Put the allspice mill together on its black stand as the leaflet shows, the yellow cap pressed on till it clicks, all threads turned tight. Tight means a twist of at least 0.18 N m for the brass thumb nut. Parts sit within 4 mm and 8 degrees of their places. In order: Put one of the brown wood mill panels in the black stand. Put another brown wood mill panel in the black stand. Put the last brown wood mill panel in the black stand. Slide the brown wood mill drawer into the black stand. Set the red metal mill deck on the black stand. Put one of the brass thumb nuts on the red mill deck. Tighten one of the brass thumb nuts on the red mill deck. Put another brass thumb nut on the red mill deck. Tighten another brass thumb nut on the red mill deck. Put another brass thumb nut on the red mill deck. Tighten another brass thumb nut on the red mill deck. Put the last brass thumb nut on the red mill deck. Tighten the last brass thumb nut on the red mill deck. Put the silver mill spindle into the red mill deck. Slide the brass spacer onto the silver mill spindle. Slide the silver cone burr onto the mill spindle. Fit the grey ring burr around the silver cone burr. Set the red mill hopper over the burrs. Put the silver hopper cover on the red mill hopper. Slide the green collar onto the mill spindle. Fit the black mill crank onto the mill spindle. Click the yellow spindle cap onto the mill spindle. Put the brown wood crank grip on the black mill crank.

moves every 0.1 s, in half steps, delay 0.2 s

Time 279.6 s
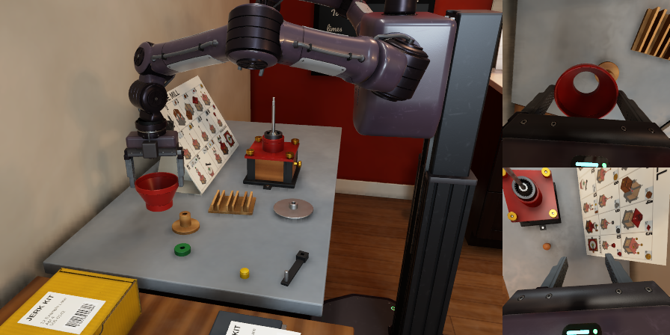C523 R502565601472595486406476525064e591511632 L449606476500600500600500504104e505517431

L533486538
L521490522500500500500
L511496510
L503498501
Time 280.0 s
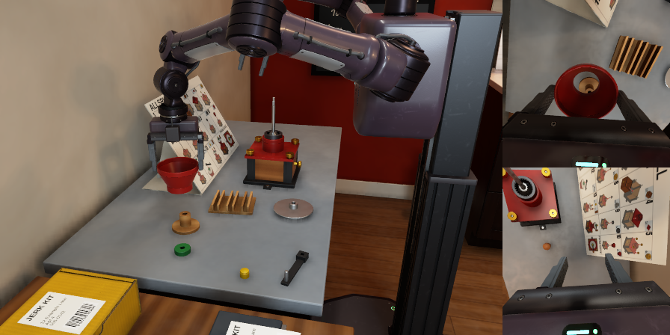C523 R502565601472595486406476525064e591511632 L457603487500600500600500504104e506513434

hold
hold
hold
hold
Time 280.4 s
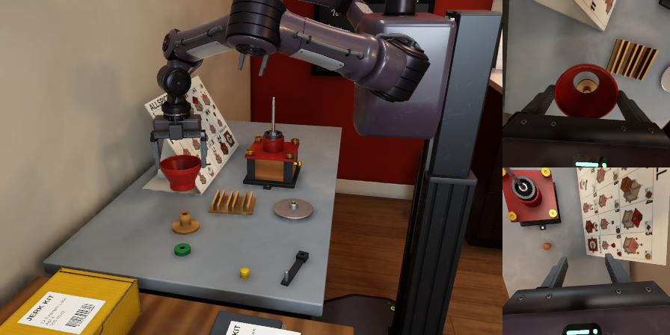C523 R502565601472595486406476525064e591511632 L458603488500600500600500504104e506513434

hold
L499498498
hold
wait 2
B497497500
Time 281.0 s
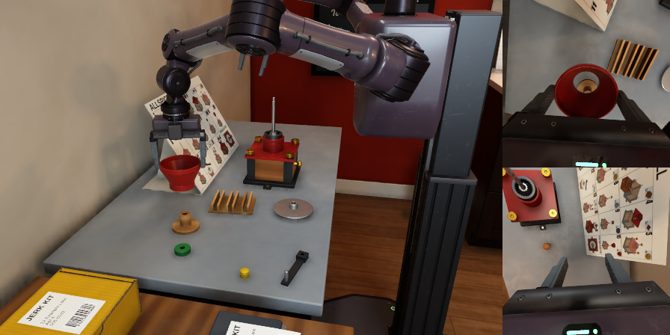C523 R502565601472595486406476525064e591511632 L457603488500600500600500504104e506513434

B489489500
B478479500
B468470500
B462464500
